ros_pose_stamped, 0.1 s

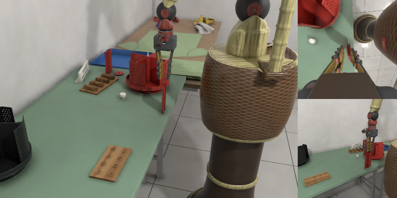R 366 -37 169, 0 0 -100, -97 26 0, 22. Base. Camera 376 1228 699, 4 -89 -46, -100 -5 1
pose: {position: {x: 0.3660, y: -0.0368, z: 0.1691}, orientation: {x: 0.608, y: -0.794, z: 0.000, w: 0.001}}
gripper: {position: 0.0220}
base: {forward: 0.0000, left: 0.0000, turn_left: 0.000}

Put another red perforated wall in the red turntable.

pose: {position: {x: 0.3661, y: -0.0372, z: 0.1648}, orientation: {x: 0.608, y: -0.794, z: 0.000, w: 0.001}}
base: {forward: 0.0002, left: -0.0003, turn_left: 0.000}
